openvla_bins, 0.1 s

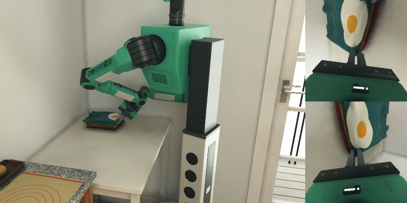R -192 82 2043, -66 67 35, -73 -68 -8, 8. L -217 120 1922, -67 66 35, 72 68 9, 8. Base. Camera 1586, 3 -95 -32

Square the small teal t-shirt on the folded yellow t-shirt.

129 128 128 128 128 128 19 129 128 128 128 128 128 20 128 128 128
